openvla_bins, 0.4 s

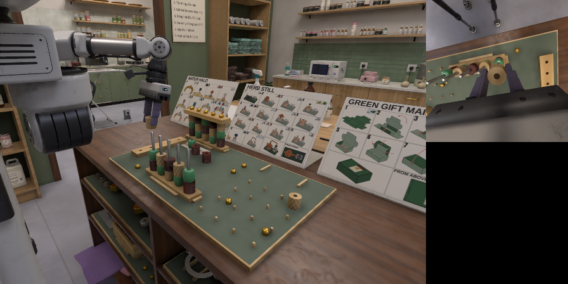R -203 -70 795, -19 96 19, -69 -27 67, 34. Base. Camera 431, 1 -93 -36

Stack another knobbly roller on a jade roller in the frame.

128 137 129 128 128 128 50 128 128 128
